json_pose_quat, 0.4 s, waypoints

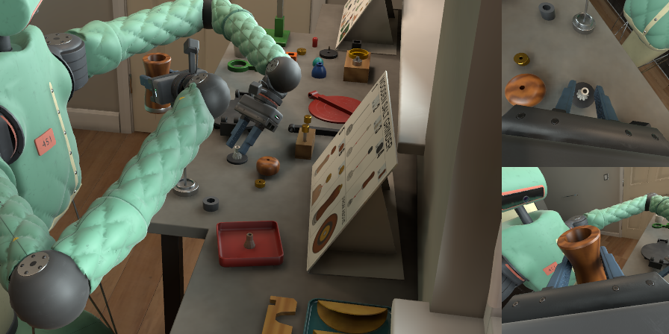R 418 -33 300, -68 70 -19, 72 70 0, 48. L 545 183 38, -42 -57 -71, -80 59 0, 34. Camera 902 -1561 1020, -16 85 -50, 98 19 2
{"right": {"position": [0.418, -0.033, 0.300], "rotation": [0.584, -0.301, -0.712, -0.248], "gripper": 0.048}, "left": {"position": [0.545, 0.183, 0.038], "rotation": [0.343, 0.417, -0.824, 0.172], "gripper": 0.034}}

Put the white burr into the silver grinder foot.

{"right": {"rotation": [0.585, -0.300, -0.712, -0.248], "gripper": 0.038}, "left": {"position": [0.545, 0.183, 0.041], "rotation": [0.344, 0.417, -0.824, 0.172], "gripper": 0.008}}
